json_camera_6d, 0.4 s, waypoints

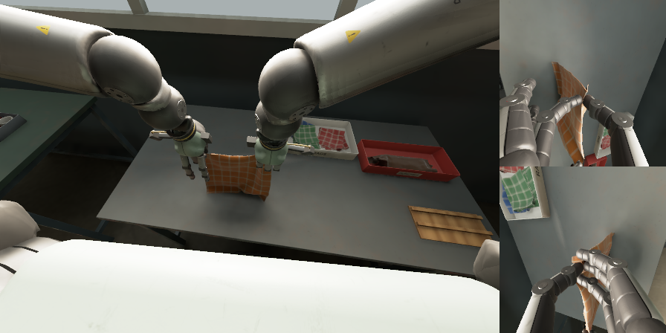R 55 -22 500, 3 26 97, -12 96 -25, 0, tips 0 -8 145, 23 0 145, 0 9 148, -23 -4 145. L -142 -43 515, 4 26 97, 12 -96 25, 0, tips 0 8 145, 23 -77 145, 0 -8 147, -23 -78 145. Base. Head 5 56. Camera 1444, 0 -56 -83
{"right": {"position": [0.055, -0.022, 0.500], "rotation": [0.992, 0.110, -0.065, -0.123, 0.960, -0.252], "gripper": 0.000, "thumb": [0.000, -0.008, 0.145], "index": [0.023, 0.000, 0.145], "middle": [0.000, 0.009, 0.148], "ring": [-0.023, -0.004, 0.145]}, "left": {"position": [-0.142, -0.043, 0.515], "rotation": [-0.992, -0.107, 0.071, 0.122, -0.960, 0.251], "gripper": 0.000, "thumb": [0.000, 0.008, 0.145], "index": [0.023, -0.077, 0.145], "middle": [0.000, -0.008, 0.147], "ring": [-0.023, -0.078, 0.145]}, "base": [0.000, 0.000, 0.000], "head": [0.086, 0.978]}

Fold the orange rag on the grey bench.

{"right": {"position": [0.060, -0.032, 0.553], "rotation": [0.993, 0.111, -0.050, -0.120, 0.958, -0.260], "gripper": 0.000, "thumb": [0.000, 0.001, 0.141], "index": [0.023, 0.000, 0.145], "middle": [0.000, 0.000, 0.145], "ring": [-0.023, -0.004, 0.145]}, "left": {"position": [-0.137, -0.054, 0.568], "rotation": [-0.992, -0.107, 0.061, 0.119, -0.959, 0.257], "gripper": 0.000, "thumb": [0.000, -0.003, 0.141], "index": [0.023, -0.077, 0.145], "middle": [0.000, 0.007, 0.140], "ring": [-0.023, -0.078, 0.145]}, "base": [0.000, 0.000, 0.001], "head": [0.076, 0.977]}
